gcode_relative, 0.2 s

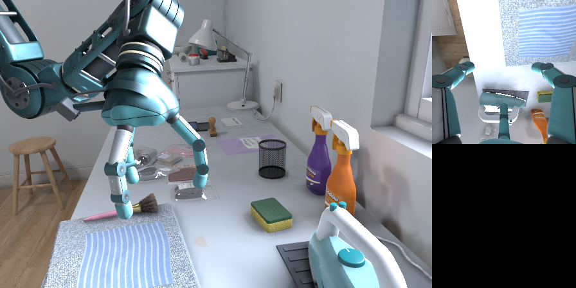R 129 -426 237, -2 -8 -100, 96 27 -4, 113, tips 0 -67 153, 55 32 153, -55 32 153. Camera -171 -767 453, 75 57 -34, 59 -81 -4

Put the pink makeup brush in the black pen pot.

G91 G1 X26.2 Y40.0 Z-18.7 A-0.2 B0.0 C5.5 S97.2
M100 (thumb) 0.0 5.8 0.1
M100 (index) -5.8 -3.3 0.0
M100 (middle) 5.8 -3.3 0.0
